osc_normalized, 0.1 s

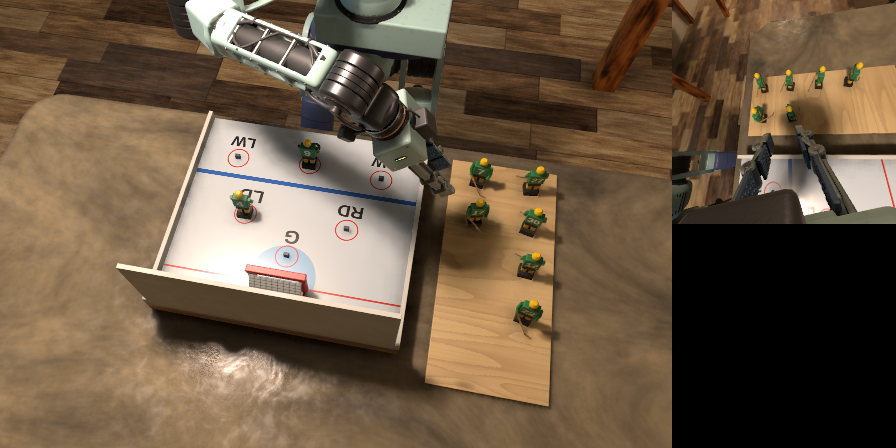R 442 195 153, -14 51 -85, 97 24 -1, 40. Camera 970 152 992, -43 -12 -90, -21 98 -3

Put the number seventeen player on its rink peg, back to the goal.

[0.018, 0.094, -0.029, -0.010, -0.006, 0.005, 0.42]
